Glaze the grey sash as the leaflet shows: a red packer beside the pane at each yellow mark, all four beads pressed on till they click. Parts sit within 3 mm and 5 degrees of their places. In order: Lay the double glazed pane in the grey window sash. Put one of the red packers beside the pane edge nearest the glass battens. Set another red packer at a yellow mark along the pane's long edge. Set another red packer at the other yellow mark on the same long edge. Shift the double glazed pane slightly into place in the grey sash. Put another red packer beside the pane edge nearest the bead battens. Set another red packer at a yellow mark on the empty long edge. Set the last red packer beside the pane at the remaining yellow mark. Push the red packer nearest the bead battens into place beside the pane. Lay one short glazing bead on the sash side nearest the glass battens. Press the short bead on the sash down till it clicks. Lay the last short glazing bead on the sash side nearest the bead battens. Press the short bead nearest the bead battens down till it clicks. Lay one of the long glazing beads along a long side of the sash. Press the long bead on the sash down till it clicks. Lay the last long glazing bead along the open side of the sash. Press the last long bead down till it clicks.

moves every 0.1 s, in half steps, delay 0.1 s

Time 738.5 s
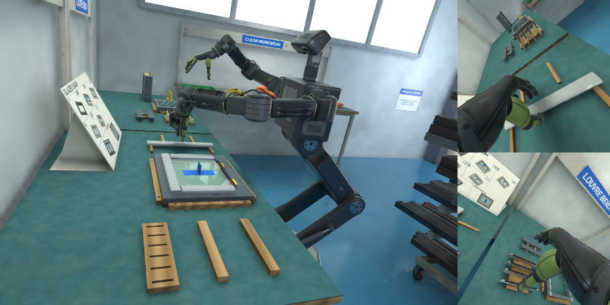C519 R461538647483599497403483483096t515488623i521606624m504606625r487607622l472604602e533528709 L457598562500600503533503406040t515480624i524426626m506425626r490460566l479461560e526544498

hold
hold
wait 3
L501498496
hold
hold
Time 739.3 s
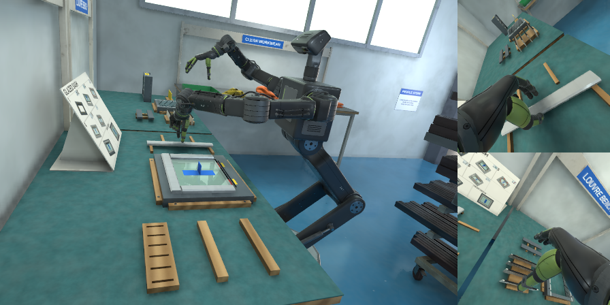C519 R461538647483598497403483483096t515488623i521606624m504606625r487607622l472604602e533528709 L457598563500600502531502405040t515480624i524426626m506425626r490460566l479461560e526545498

hold
L500508498
L498518498500502502500
L498522498
L500520498e499506504
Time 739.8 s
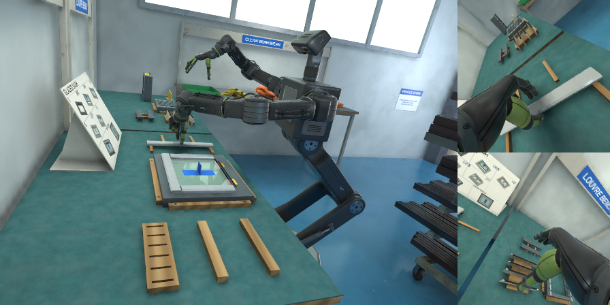C519 R461538647483599497403483483096t515488623i521606624m504606625r487607622l472604602e533528709 L457602562499600502530502405040t515480624i524426626m506425626r490460566l479461560e526547499

L502516498
L502508498
hold
L502500498
hold
